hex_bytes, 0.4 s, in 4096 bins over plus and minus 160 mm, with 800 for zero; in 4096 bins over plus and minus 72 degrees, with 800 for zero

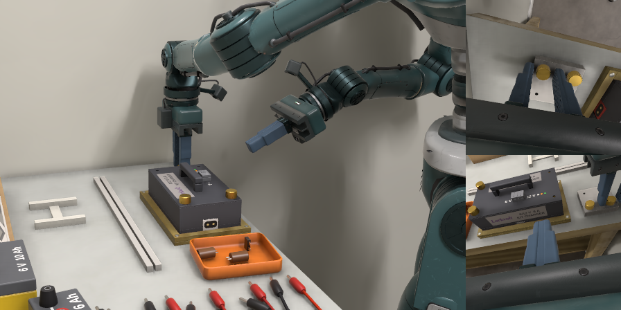R 48 352 1181, -82 46 -33, -38 -1 92, 0. L -88 420 1269, 0 100 1, 37 1 -93, 26. Base. Camera 451, 1 30 95, 100 -3 0

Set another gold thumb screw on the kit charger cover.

800800800800800800FFB7FD7FF7FF800800800E8C800800800
